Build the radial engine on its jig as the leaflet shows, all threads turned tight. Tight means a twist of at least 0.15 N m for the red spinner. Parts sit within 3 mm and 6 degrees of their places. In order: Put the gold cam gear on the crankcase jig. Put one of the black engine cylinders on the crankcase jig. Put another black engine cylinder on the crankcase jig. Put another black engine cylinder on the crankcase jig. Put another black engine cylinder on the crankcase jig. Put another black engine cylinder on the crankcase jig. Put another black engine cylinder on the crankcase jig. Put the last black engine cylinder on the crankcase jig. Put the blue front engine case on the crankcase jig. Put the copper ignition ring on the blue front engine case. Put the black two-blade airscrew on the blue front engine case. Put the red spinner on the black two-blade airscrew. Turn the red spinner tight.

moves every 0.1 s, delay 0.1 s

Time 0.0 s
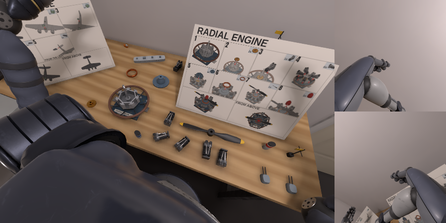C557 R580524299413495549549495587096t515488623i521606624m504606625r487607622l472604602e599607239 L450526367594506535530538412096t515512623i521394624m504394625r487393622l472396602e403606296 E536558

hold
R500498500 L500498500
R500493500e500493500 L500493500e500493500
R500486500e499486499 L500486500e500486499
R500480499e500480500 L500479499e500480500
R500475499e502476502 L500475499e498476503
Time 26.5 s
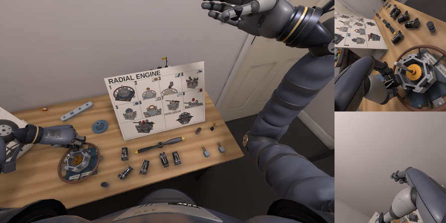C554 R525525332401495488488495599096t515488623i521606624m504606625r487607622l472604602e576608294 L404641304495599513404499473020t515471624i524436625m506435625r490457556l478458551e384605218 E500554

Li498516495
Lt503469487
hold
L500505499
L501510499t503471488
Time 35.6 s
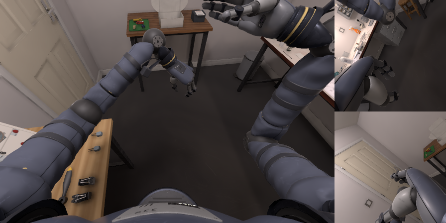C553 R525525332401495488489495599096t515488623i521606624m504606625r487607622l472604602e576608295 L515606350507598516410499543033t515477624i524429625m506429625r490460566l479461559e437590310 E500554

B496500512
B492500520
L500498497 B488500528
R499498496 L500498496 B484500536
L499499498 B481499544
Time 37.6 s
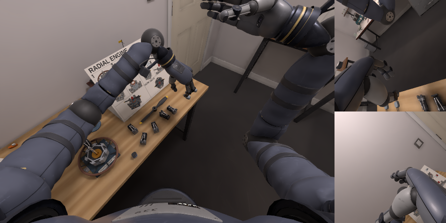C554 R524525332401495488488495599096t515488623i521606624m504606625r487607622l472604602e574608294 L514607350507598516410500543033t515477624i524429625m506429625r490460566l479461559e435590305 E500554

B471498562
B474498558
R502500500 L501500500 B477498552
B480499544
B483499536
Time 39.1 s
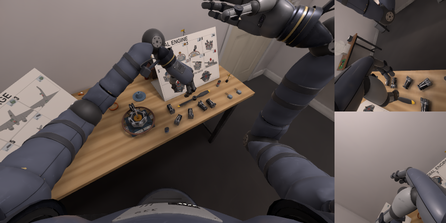C554 R525525332401495488488495599096t515488623i521606624m504606625r487607622l472604602e576608294 L515607350507598516410500543033t515477624i524429625m506429625r490460566l479461559e437590309 E500554

L500529500
L500542500
L499548500
L499552500
L500550500
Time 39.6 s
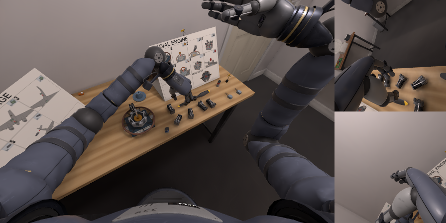C554 R525525332401495488488495599096t515488623i521606624m504606625r487607622l472604602e576608294 L515629350507599515410500543033t515477624i524429625m506429625r490460566l479461559e437599303 E500554

L500541499
L500530499
L500516500
L500505500
hold
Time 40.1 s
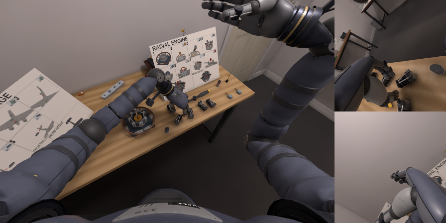C554 R525525332401495488488495599096t515488623i521606624m504606625r487607622l472604602e576608294 L515643350507599516410500543033t515477624i524429625m506429625r490460566l479461559e438604300 E500554

hold
hold
L499507494
L498514489
L498516489
L499515492
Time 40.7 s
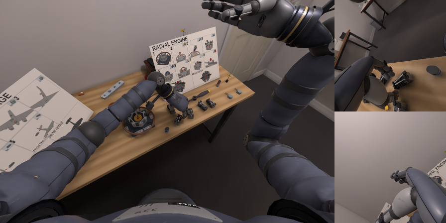C554 R525525332401495488488495599096t515488623i521606624m504606625r487607622l472604602e576608294 L514647347507598516410500543033t515477624i524429625m506429625r490460566l479461559e436607297 E500554

L500514496
L500512498
L500507499
hold
hold
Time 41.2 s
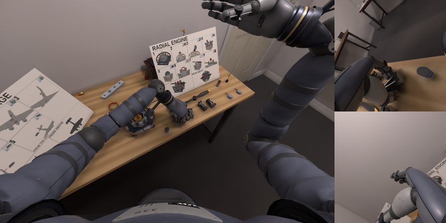C554 R525525332401495488488495599096t515488623i521606624m504606625r487607622l472604602e576608294 L514653345507598516410500543033t515477624i524429625m506429625r490460566l479461559e436609295 E500554

Lt500496500i500504500m500505500
Li500505500
Lt500496500i500505500m500505500
Lt500496500i500505500m500506500
Li500505500
Lt501494498i500503499m500503498
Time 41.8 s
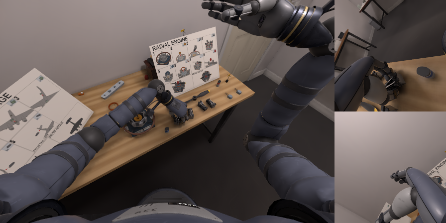C554 R525525332401495488488495599096t515488623i521606624m504606625r487607622l472604602e576608294 L514653345507598516410500543024t515474624i524435626m506435626r490460566l479461559e436609295 E500554

Lt503477493i498510497m499509495r500499498l500500498
Lt504464485i497516494m499516492r500500497
Lt505461482i497519492m499518491l501500497
L500496500t505461482i498521492m499519491r500500497
L500492500i498521492m499520491r500500497l501500498
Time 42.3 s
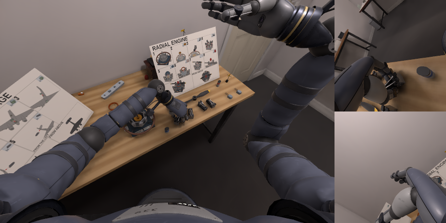C554 R525525332401495488488495599096t515488623i521606624m504606625r487607622l472604602e576608294 L514653345507598516410500543019t515470624i523436625m507436625r490460563l479461557e436608295 E500554

L500486500t504463483m499519492l500500498
L500481500t504465485i496517494m498517493r500500497l500500498
L500478500t503469488i497514495m497515494l500500498
L500480500t504474490i497512496m498513495r500500497l500499498
L500488500t503477492i498511497m500511496r499499498l500499498
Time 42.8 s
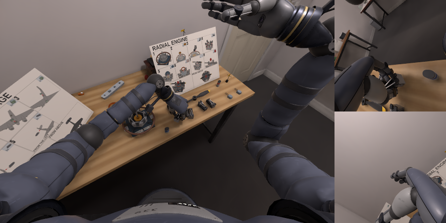C554 R525525332401495488488495599096t515488623i521606624m504606625r487607622l472604602e576608294 L514644346507598516410500543020t514471624i524437625m506437625r491460559l479461554e435606297 E500554

L500496500t503479493i498510497m500510496
Lt502480494i499510497m499509496r500499499l500499499
Lt502481494r500499499l500499499
L499499499t502480493
L494497497500493500500t502477492i498511496m500510496r500499499l500499499
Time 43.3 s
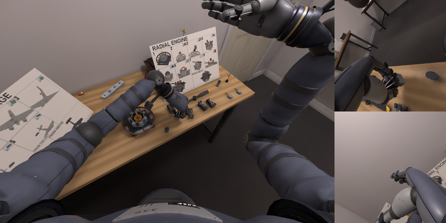C554 R525525332401495488488495599096t515488623i521606624m504606625r487607622l472604602e576608294 L514642346507598516410500543020t515472624i524437625m506437625r490459557l478459552e435606298 E500554

L487494495500485500500t502475491i498512495m500511495r500499499
L479490494501479500500t503473490i498513495m500512495
L475488493501475501500t503472489i498514495m499513494r499499499
L475489492501473501500t503469488i498515495m499514494
L475490492501472501500
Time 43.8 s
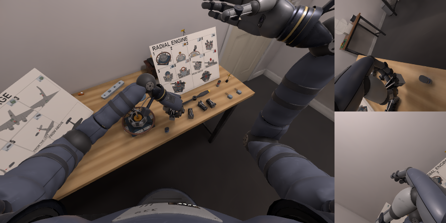C554 R525525332401495488488495599096t515488623i521606624m504606625r487607622l472604602e576608294 L505637343500598518400499509020t515471624i523437625m506437625r490458556l478458551e421610289 E500554

L475491492500472501500
L475492493500472501500t503470488
L475494493501472501500t503471489i498514495m499513494
L474496492501472501500
L474498492500472501500t503473490i498513496m499512495
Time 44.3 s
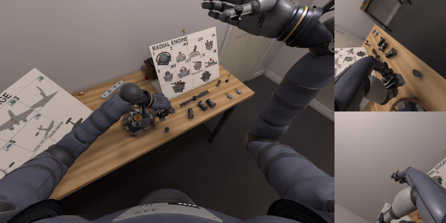C554 R525525332401495488488495599096t515488623i521606624m504606625r487607622l472604602e576608294 L490633338490598517410498457020t515471624i524437625m506437625r490457556l478458551e412614279 E500554

L475499493500472501500
L477502494500474501500
L480505494501477501500t502474490
L487511496501485501500
L494515498500493501500t502474491m500511496
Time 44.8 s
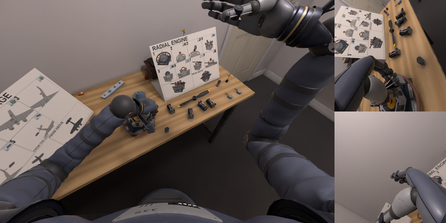C554 R525525332401495488488495599096t515488623i521606624m504606625r487607622l472604602e576608294 L477634335482598511440498420020t515471624i523437625m506437625r490457556l478458551e410619270 E500554

L498511499
hold
L500500500t502476491i498512496
hold
Lt502477492
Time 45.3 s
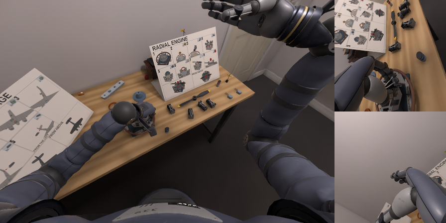C554 R525525332401495488488495599096t515488623i521606624m504606625r487607622l472604602e576608294 L476638334481598511443498418020t514471624i523437625m506437625r490457556l478458551e409619268 E500554

L501500500499500498500t502476492
L501501500498499497500t502475491i499513496
L501503500
L501505500500500499500
L500506500
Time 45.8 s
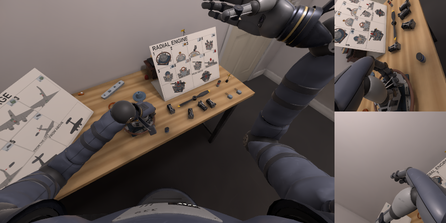C554 R525525332401495488488495599096t515488623i521606624m504606625r487607622l472604602e576608294 L477639334484598509443498418020t514471624i524437625m506436625r490457556l478458551e410620267 E500554

L499506500
L500504500t503476492i498512496
hold
hold
L500500500
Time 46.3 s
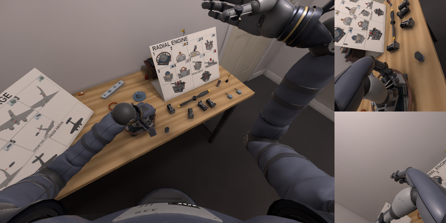C554 R525525332401495488488495599096t515488623i521606624m504606625r487607622l472604602e576608294 L477641334484598509443498418020t515472624i524437625m506437625r490457556l478458551e409620267 E500554

L500501500t501477492i498511496m499510496
L500506500
L500510500499500499500
L500510500t502475491i499512496
L500507500500500500500t502480494i499510497m500508497
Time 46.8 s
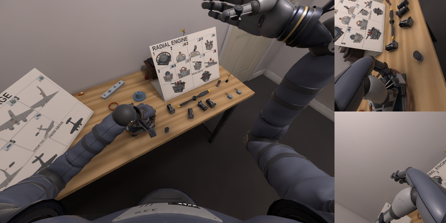C554 R525525332401495488488495599096t515488623i521606624m504606625r487607622l472604602e576608294 L477643334485599508443498418020t514472624i523437625m506437625r490457556l478458551e409621265 E500554

L500504500t500493498i500503499m500503499
Lt500501500i500499500m500499500
Lt500502500i500498500m500498500
Lt500503500i499497500m500497500
Lt500503500i499497500m500497500
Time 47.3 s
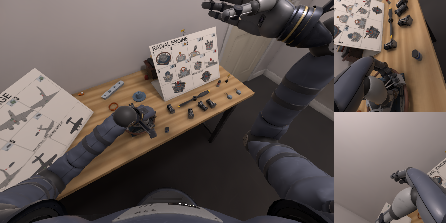C554 R525525332401495488488495599096t515488623i521606624m504606625r487607622l472604602e576608294 L477645334485598508443498418025t514474624i523435625m506435625r490457556l478458551e409621265 E500554

hold
Lt500501500i500498500m500498500r500501502l500501501
L500498500t500499500i501499500r500502506l501503503
L500492500r500501504l500501504
L500485500t501499500r500501503l500501503
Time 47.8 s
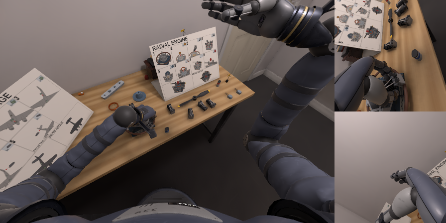C554 R525525332401495488488495599096t515488623i521606624m504606625r487607622l472604602e576608294 L477644334485598508443498418029t514476624i523432625m506432625r490459560l478460553e409621265 E500554

L500481500r500501505l501501505
L500481500
L500488500r500500504l501500504
L500496500l500500502
Lr500500501
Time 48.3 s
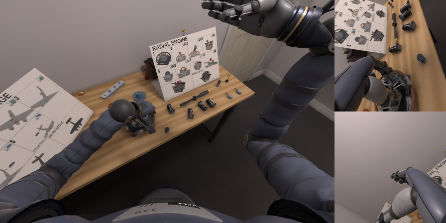C554 R525525332401495488488495599096t515488623i521606624m504606625r487607622l472604602e576608294 L477636334485598508443498418029t515475624i524432625m506432625r490460565l479461559e410619268 E500554

hold
L501499501500501500500t500502500i500498500m500498500
L507494509500504500500
L514489518500508500500i500498500
L522489528500513499500
L529492537501517499500
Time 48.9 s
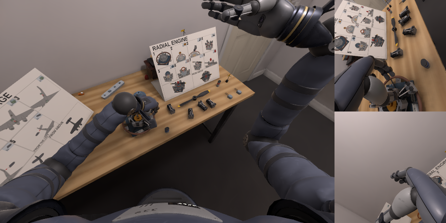C554 R525525332401495488489495599096t515488623i521606624m504606625r487607622l472604602e576608294 L483633342486599510434498425033t515477624i524429625m506430625r490460566l478461559e414617277 E500554

L532497541501518499500
L532504541501519499500
L531512539501518499500
L527518535501516499500
L518523523501511499500
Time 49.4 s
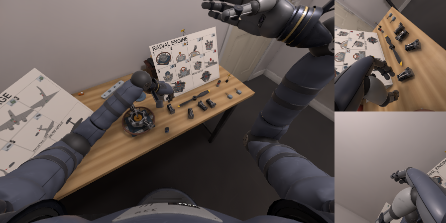C554 R525525332401495488489495599096t515488623i521606624m504606625r487607622l472604602e576608294 L499637363491599514413499451033t515477624i524429626m506430625r490460566l478461559e427609293 E500554

L508523510501505499500
L502515502
L500506500
hold
L500500500
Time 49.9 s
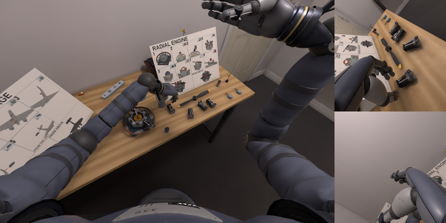C554 R525525332401495488488495599096t515488623i521606624m504606625r487607622l472604602e576608294 L502643366492599515410500455033t515477624i524429626m506430625r490460566l478461559e430610293 E500554

L501501499
L504507495
L507513492
L507517492
L506517494
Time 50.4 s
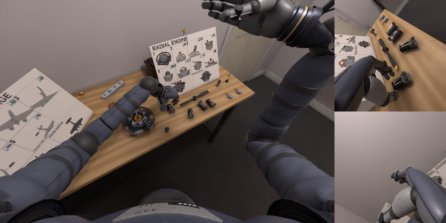C554 R525525332401495488488495599096t515488623i521606624m504606625r487607622l472604602e576608294 L504648364492599515411500455033t515477624i524429626m506430625r490460566l478461559e431612291 E500554

L503514496
L501512498
L500507500
hold
hold
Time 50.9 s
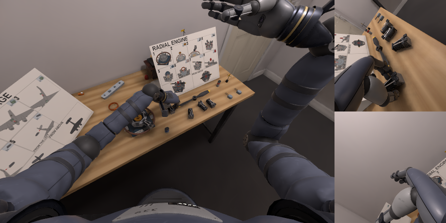C554 R525525332401495488488495599096t515488623i521606624m504606625r487607622l472604602e576608294 L505653363492599515411500455033t515477624i524429626m506430625r490460566l478461559e432613289 E500554

Lt500496500i500505500m500504500
Lt500495500m500505500
Lt500495500i500505500m500505500
Lt500496500i500506500m500505500
Lt500501500i500501500m500501500
Lt501485496i499507498m500507497r500500499l501500499
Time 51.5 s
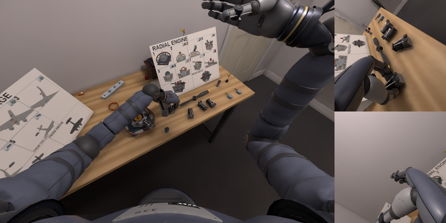C554 R525525332401495488488495599096t515488623i521606624m504606625r487607622l472604602e576608294 L505653363492599516411500455024t515474625i524436626m506435626r490460566l478461559e432613289 E500554

Lt503469488i498513494m500513493r500500497l501500497
Lt505460481i497519492m499518491
Lr500500497
L500497500i497520493m499519491r500500497l501499497
L500492500
